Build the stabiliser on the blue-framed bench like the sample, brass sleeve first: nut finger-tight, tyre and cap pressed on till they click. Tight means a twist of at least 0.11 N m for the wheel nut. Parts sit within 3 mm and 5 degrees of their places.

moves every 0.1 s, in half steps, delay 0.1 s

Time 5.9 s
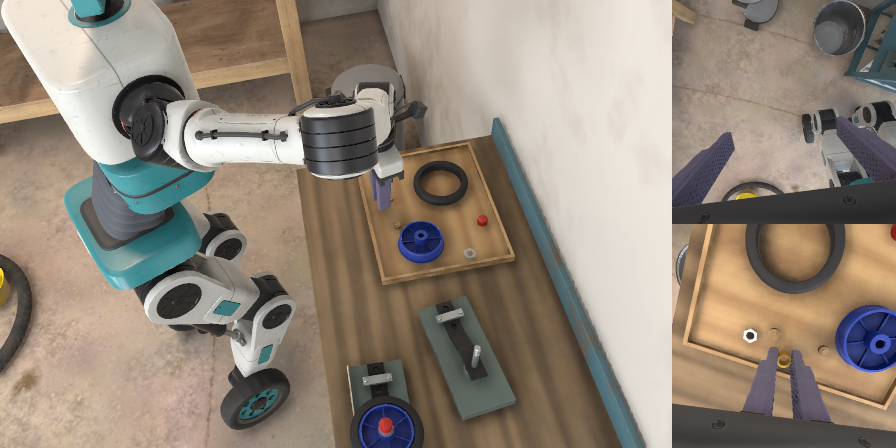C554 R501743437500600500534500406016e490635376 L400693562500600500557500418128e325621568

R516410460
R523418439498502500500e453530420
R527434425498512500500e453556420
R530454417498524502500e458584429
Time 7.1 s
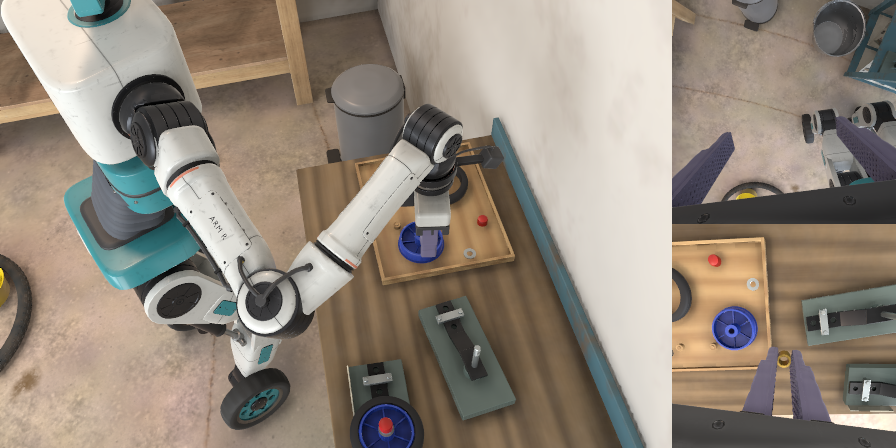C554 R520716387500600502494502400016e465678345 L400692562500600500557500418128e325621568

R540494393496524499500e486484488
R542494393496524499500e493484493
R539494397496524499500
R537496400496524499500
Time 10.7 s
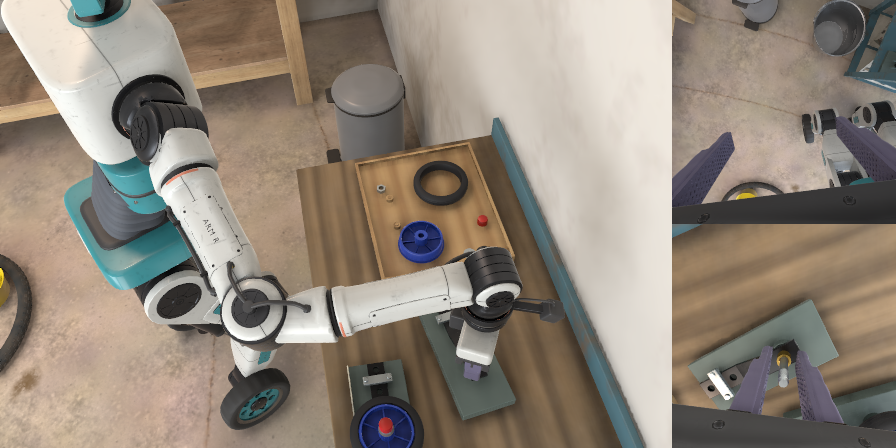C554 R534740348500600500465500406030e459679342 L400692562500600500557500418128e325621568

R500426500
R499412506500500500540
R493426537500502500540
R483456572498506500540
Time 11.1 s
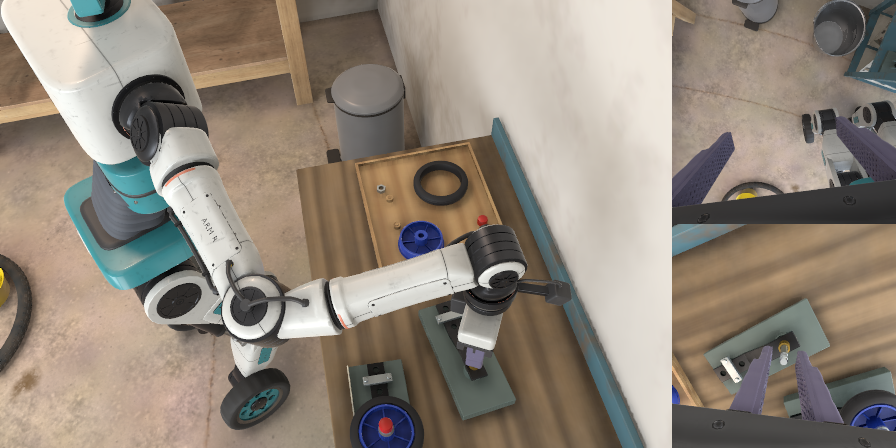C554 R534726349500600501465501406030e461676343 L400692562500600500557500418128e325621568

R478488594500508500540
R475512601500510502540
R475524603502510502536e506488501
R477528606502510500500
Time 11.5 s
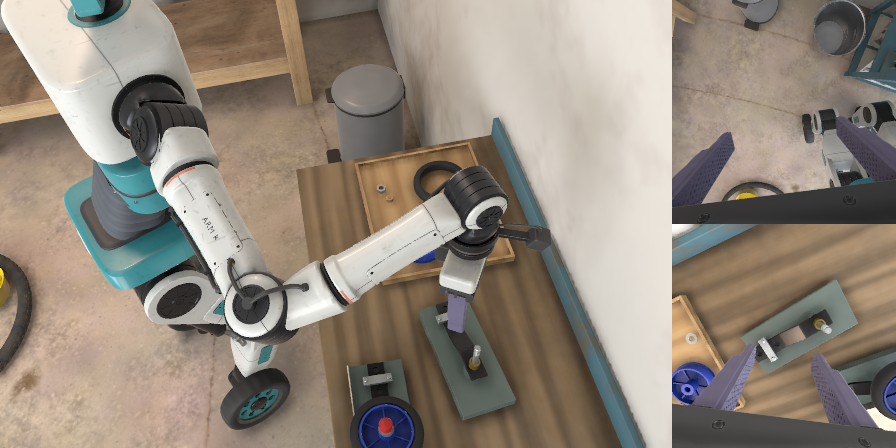C554 R529722370500600499458499409078e462675343 L400692562500600500557500418128e325621568

R475530605502512500500
R475530605502512500500
R477530606504514501500
R477534604504514501500
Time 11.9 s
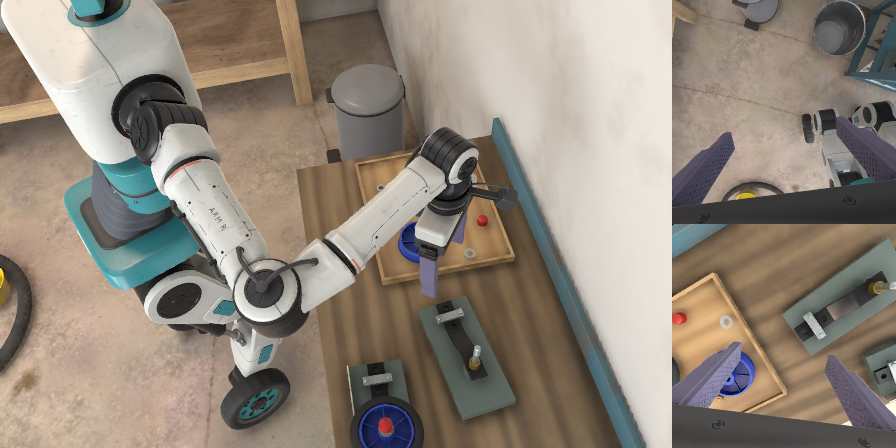C554 R524728393501600498451499413106e468668345 L400692562500600500557500418128e325621568

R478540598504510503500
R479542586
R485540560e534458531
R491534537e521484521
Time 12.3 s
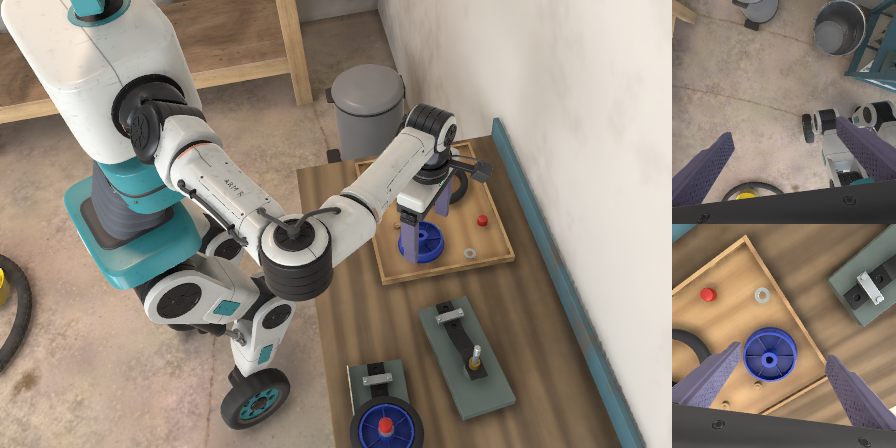C554 R520735410500600499446499416106e476656351 L400693562500600500557500418128e325621568

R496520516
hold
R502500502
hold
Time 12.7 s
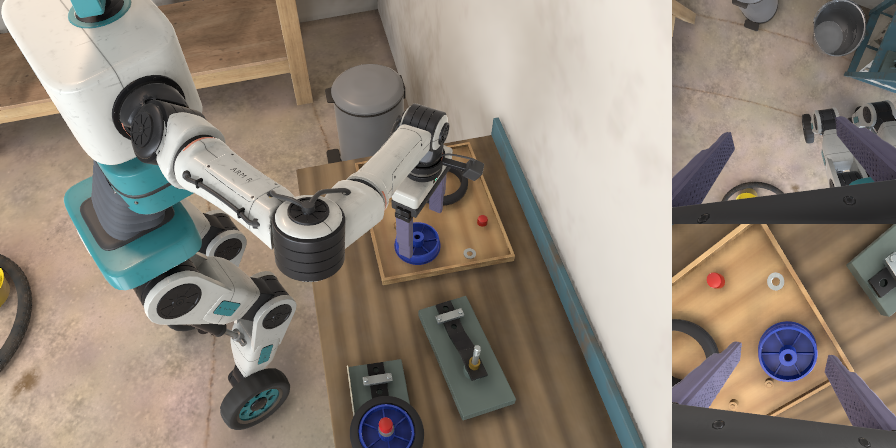C554 R518740415500600500446500416106e479654354 L400692562500600500557500418128e325621568

hold
R483506491500496500489
R466512485500492498500
R466524485500492498500
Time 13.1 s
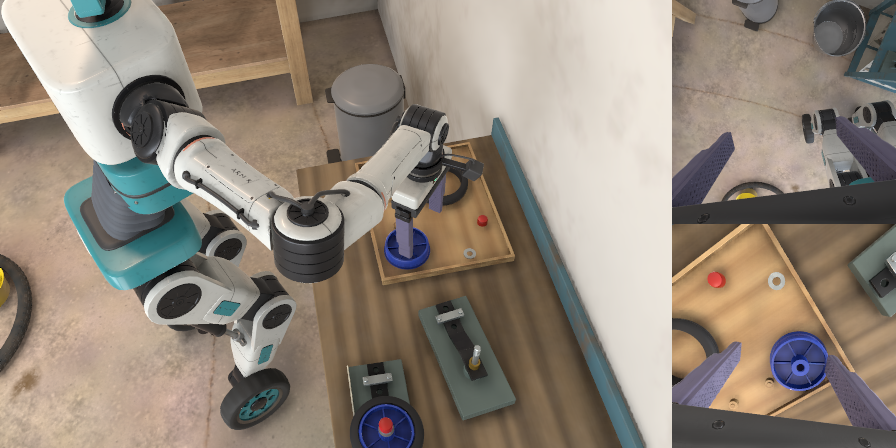C554 R517740415500600500447500415106e478655353 L400693562500600500557500418128e325621568

R475532488
R487536494498498502500
R494534497
R500522500500500500500
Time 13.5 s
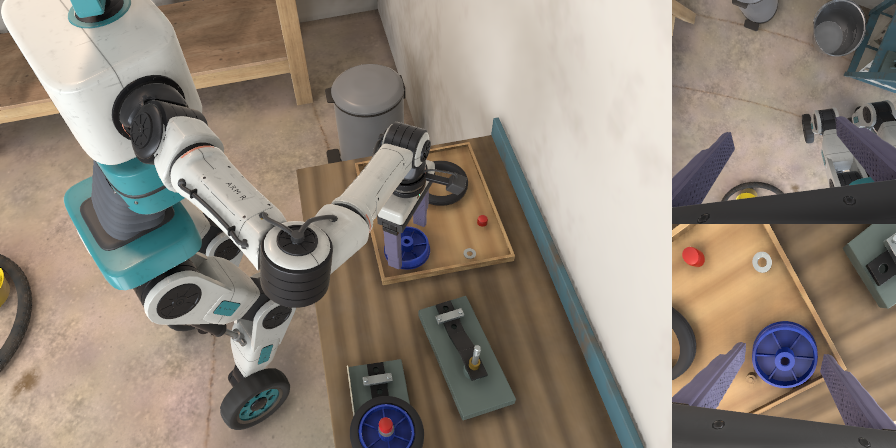C554 R512747412500600500450500413095e475660350 L400692562500600500557500418128e325621568

hold
hold
R500500500500500500479
hold
hold
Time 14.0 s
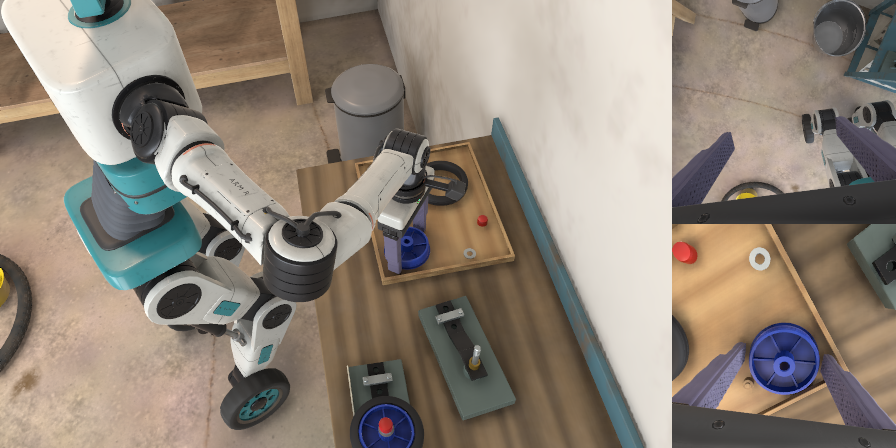C554 R512749412500600500450500413095e475660350 L400692562500600500557500418128e325621568

hold
hold
hold
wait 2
R500480500500500500490
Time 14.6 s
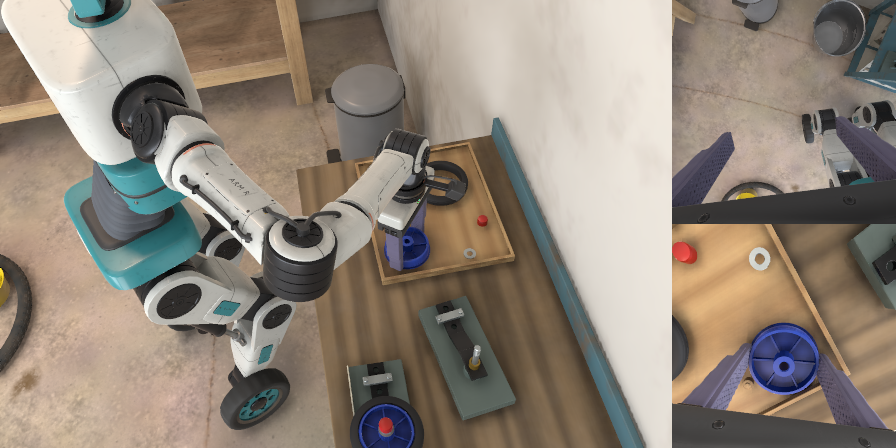C554 R512749412500600500450500413081e475660350 L400692562500600500557500418128e325621568

R500458498
R503436492
R505420480
R512416461
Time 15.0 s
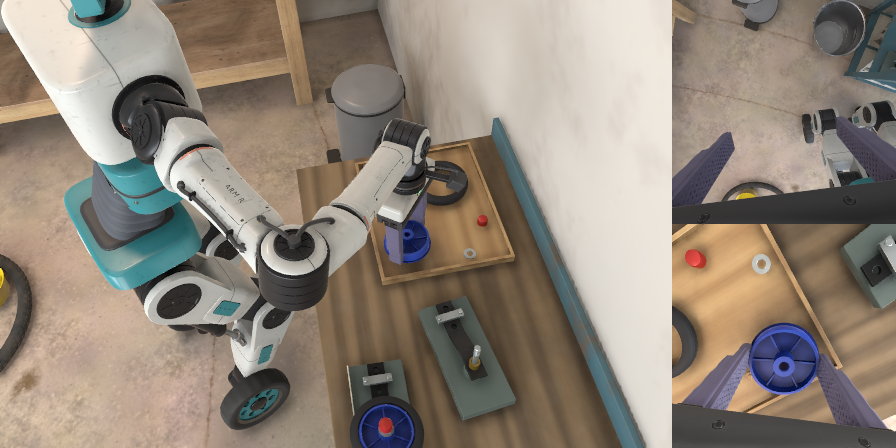C554 R512741411501600500450500413081e472662348 L400692562500600500557500418128e325621568

R521424442e474532484
R527442427e474530486
R529458413e477530491
R534472406e477528491
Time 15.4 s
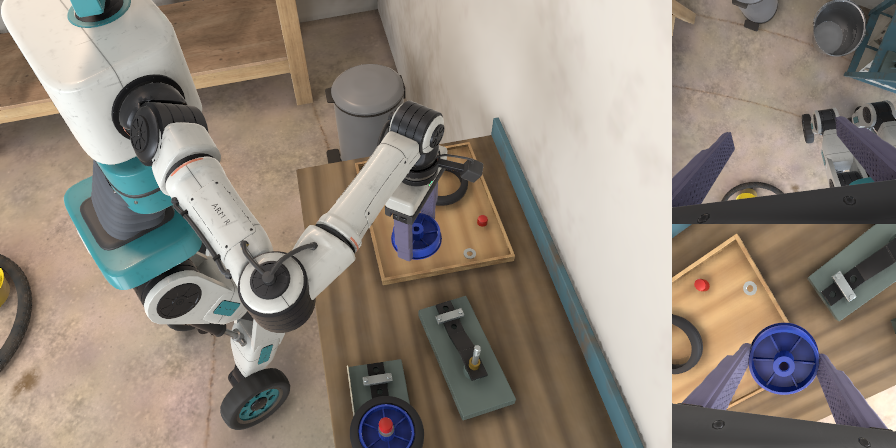C554 R516725400500600501450501413081e466671345 L400692562500600500557500418128e325621568

R534484402
R534492402
R534498402
R537500400
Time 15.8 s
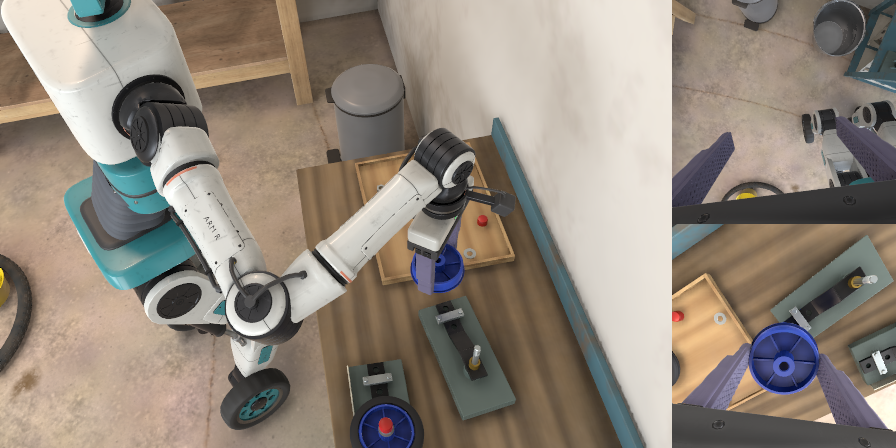C554 R523720380500600501450501413081e462677343 L400692562500600500557500418128e325621568

R537500400
R534500406
R531500414
R524500433
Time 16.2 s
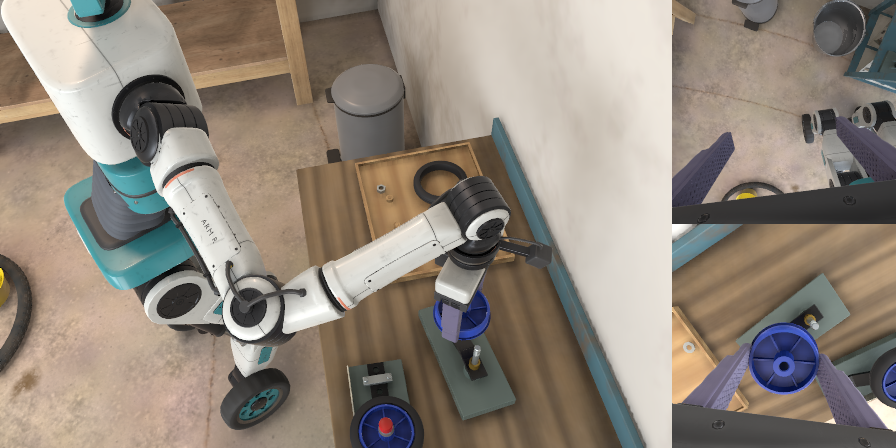C554 R530721359499600501450501413081e461677343 L400692562500600500557500418128e325621568

R517498454
R511498477
R505500493
hold
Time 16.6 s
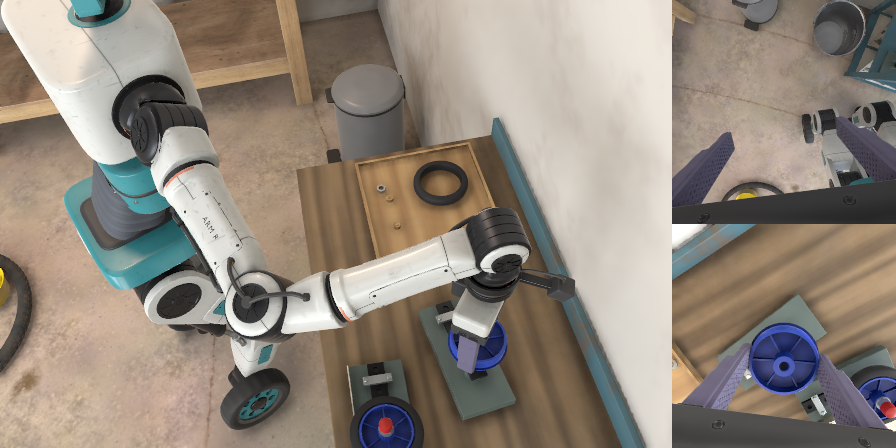C554 R534720349500600500450500413081e462675343 L400692562500600500557500418128e325621568

hold
R500512500
R500522500
R500528500
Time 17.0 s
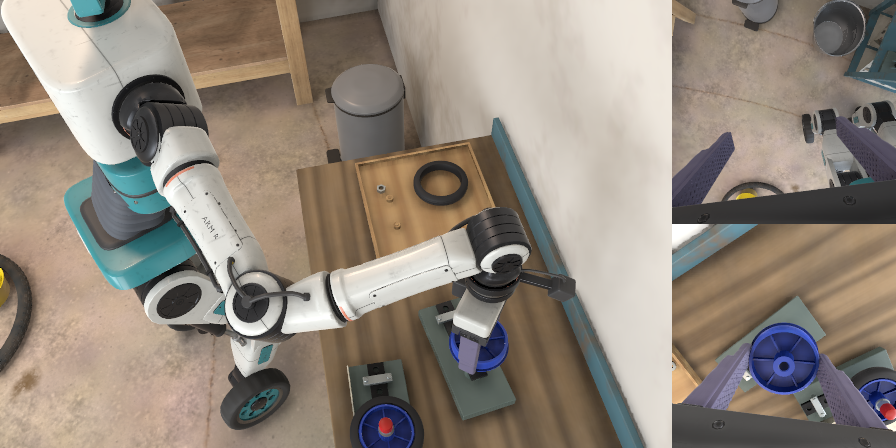C554 R534721349500600500450500413081e462675343 L400692562500600500557500418128e325621568

R500528500
R500538500
R500548500
R500548500
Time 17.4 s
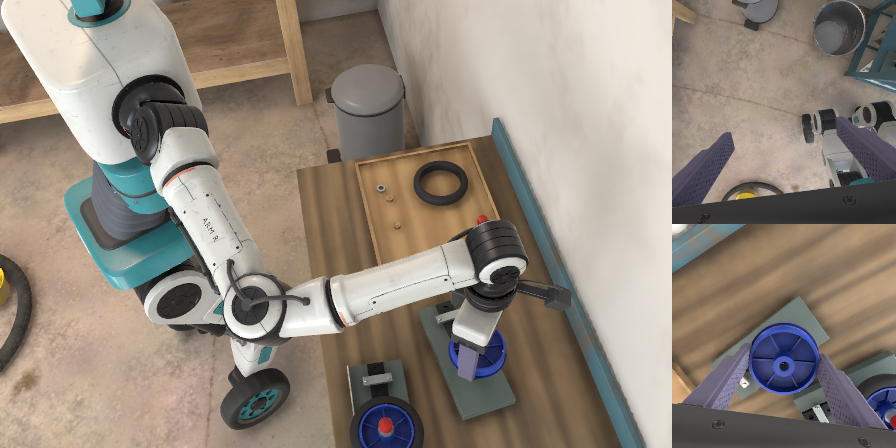C554 R534728349500600500450500413081e461677343 L400692562500600500557500418128e325621568

R500538500
R500520500
R500506500
hold
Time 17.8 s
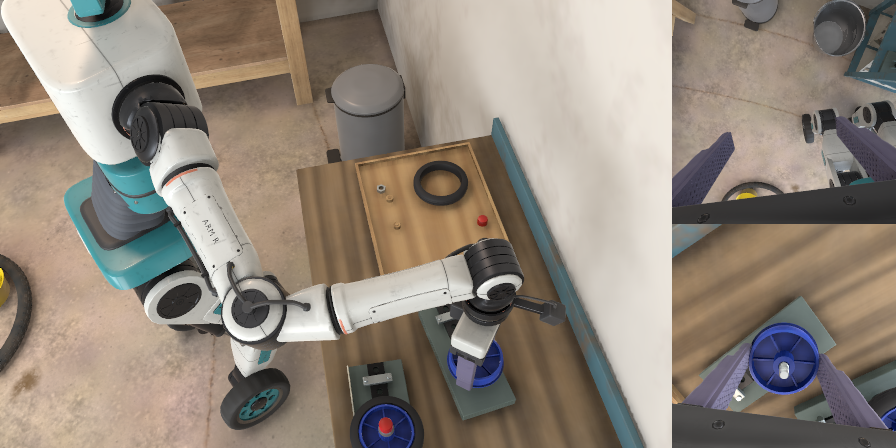C554 R534737349500600500450500413081e460679343 L400692562500600500557500418128e325621568

hold
R500500500500500500519
hold
hold
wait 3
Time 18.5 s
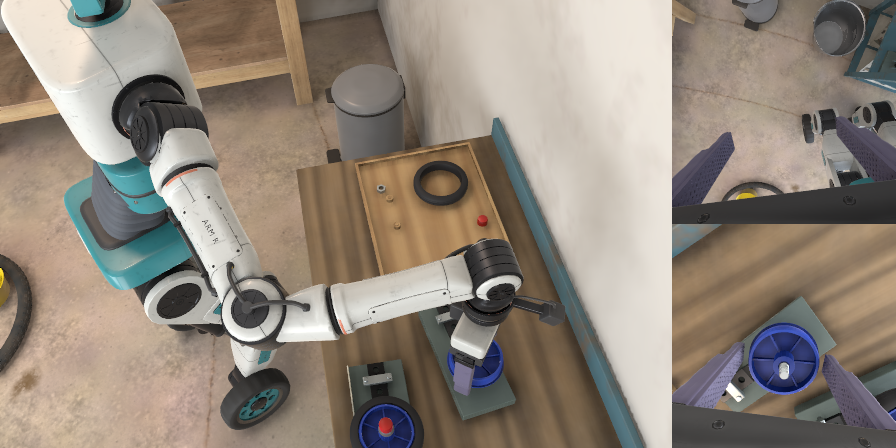C554 R534737349500600500450500413100e460679343 L400692562500600500557500418128e325621568

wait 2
R500482500
R500458500
R500432502
R500420512500500500528
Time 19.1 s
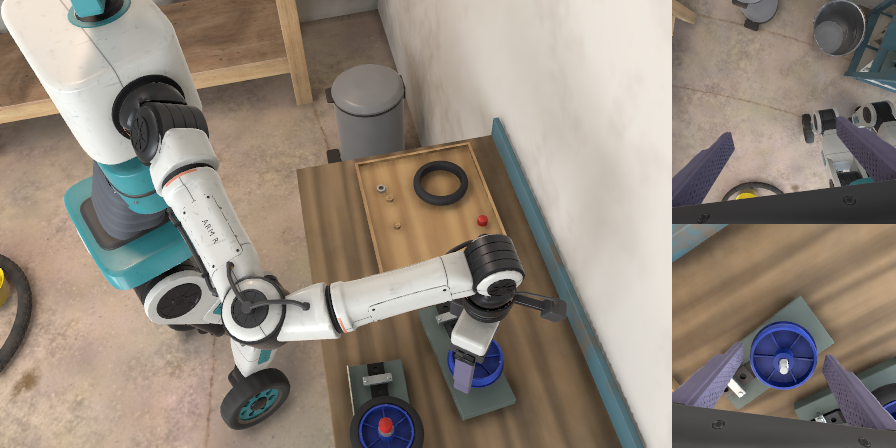C554 R534732348500600500450500413100e460678343 L400692562500600500557500418128e325621568

R499438546
R496468580
R496494598
R497508603
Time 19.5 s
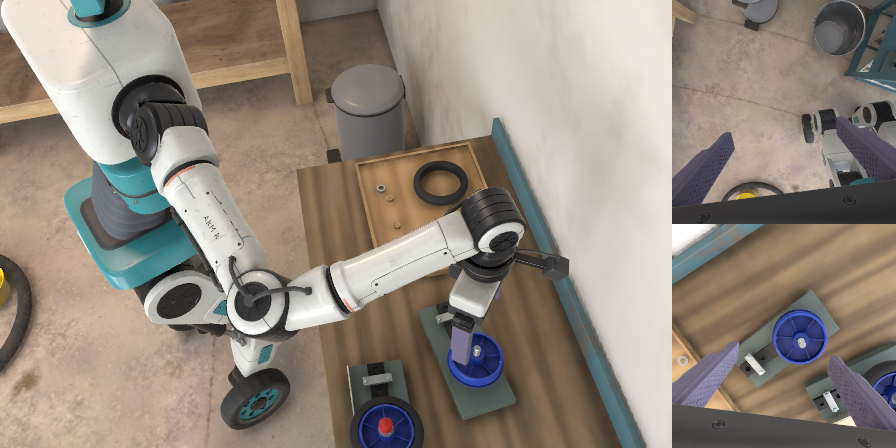C554 R534720358501600500450500413123e463675343 L400692562500600500557500418128e325621568

R497516605
R497518605
R497518605
R497518605
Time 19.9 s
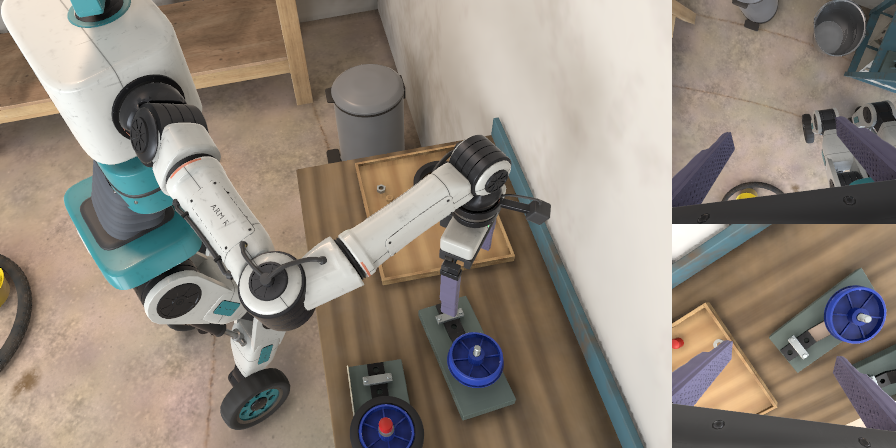C554 R533722380500600499450499413128e468668345 L400692562500600500557500418128e325621568

R497518605
R497518605e545438541
R497518605e547444551
R497520607e548450560
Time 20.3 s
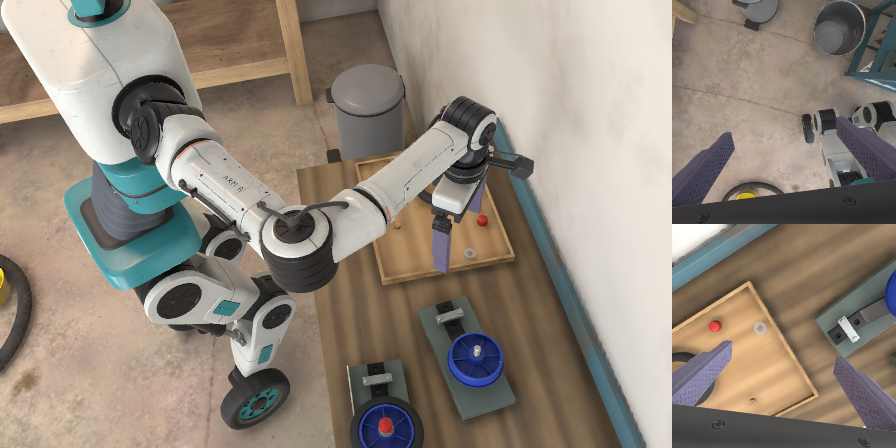C554 R533726403500600498450499413128e477654353 L400693562500600500557500418128e325621568

R499518605e547452567
R497520605e545450579
R499522605e541446591
R499526603e538454599
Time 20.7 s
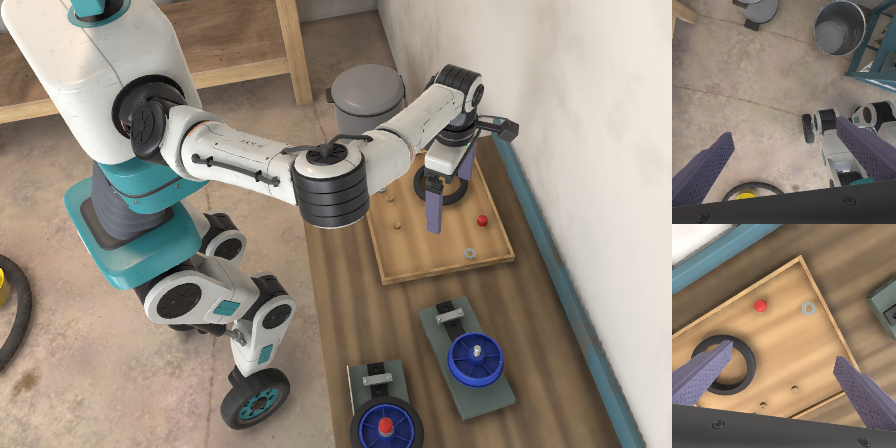C554 R532730425500600499450499413128e488643368 L400693562500600500557500418128e325621568

R500530595e532466600
R500534585e525482591
R499532561
R499528534
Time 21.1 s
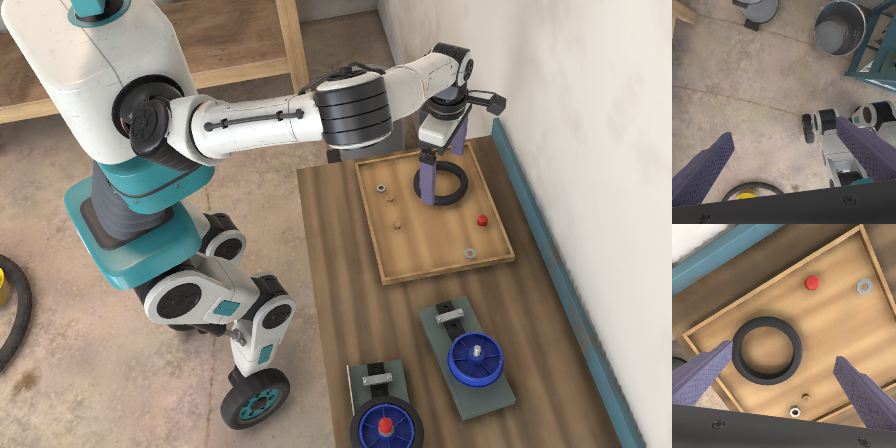C554 R531736446500600499450499413128e495635390 L400693562500600500557500418128e325621568

R502516514
hold
hold
R500500500
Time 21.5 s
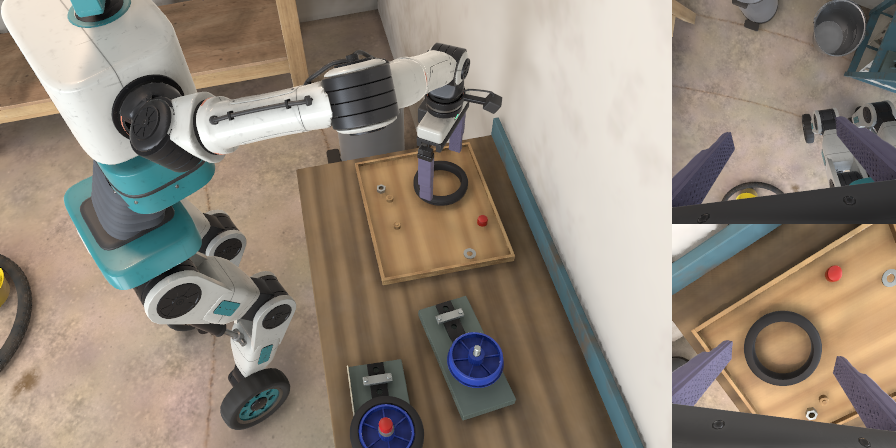C554 R531740450500600500450500413128e497636395 L400692562500600500557500418128e325621568

R500504500
R500514500
R500526500
R502532500
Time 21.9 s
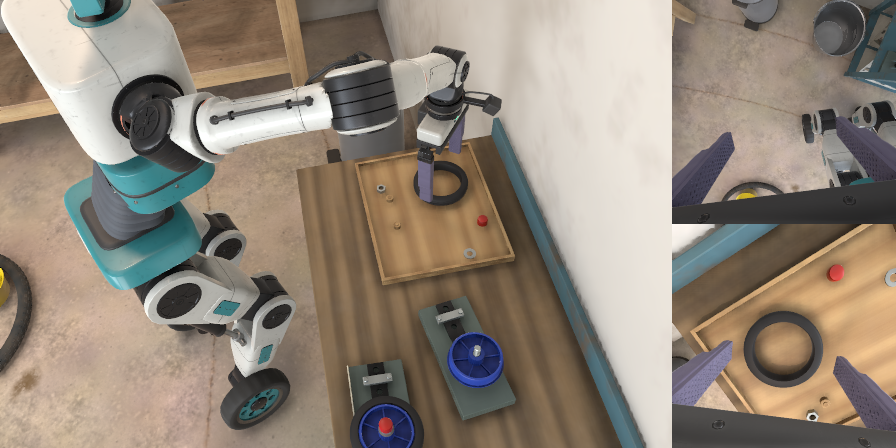C554 R531742450500600500450500413128e497637395 L400692562500600500557500418128e325621568

R502532500
R500528500
R500524500
R500514500
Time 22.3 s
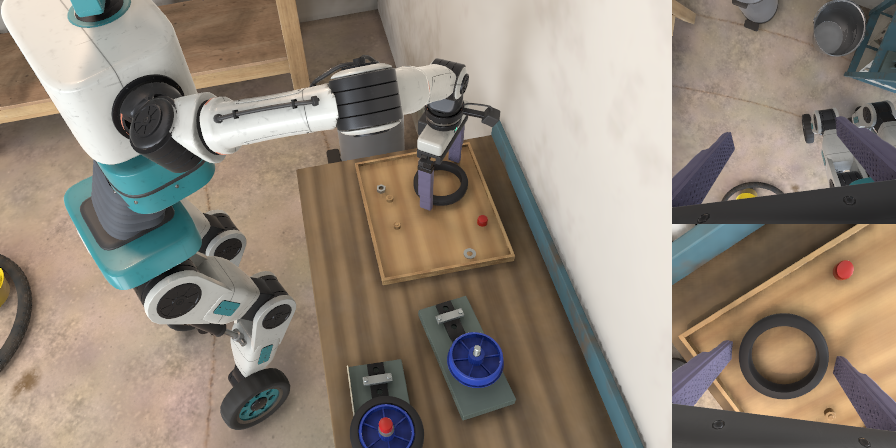C554 R531748451500600500450500413128e498639397 L400692562500600500557500418128e325621568

hold
hold
R500500500500500500471
hold
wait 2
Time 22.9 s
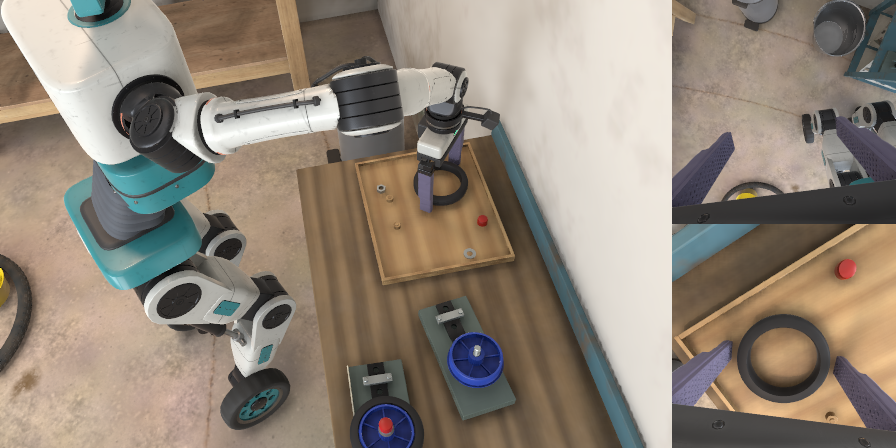C554 R531750451500600500450500413128e499640397 L400692562500600500557500418128e325621568

hold
hold
hold
hold
R500480500
